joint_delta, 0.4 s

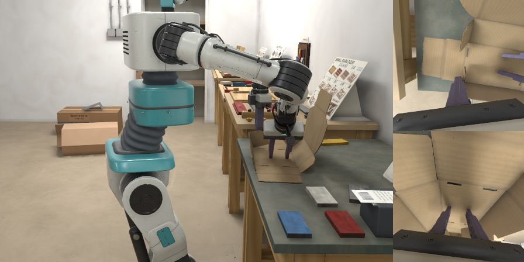R joints 72 41 -103 103 -107 31 -5, 465 -34 799, 22 58 -78, -94 35 0, 46. L joints 86 31 -103 97 -96 76 -116, 453 125 837, 0 1 -100, -7 -100 -1, 0. Torso joints 372. Base. Camera -199 -1328 1225, 26 94 -23, 96 -26 0

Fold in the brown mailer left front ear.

R496492496492500506501501 L501417506432519503414500 T496 B500500500
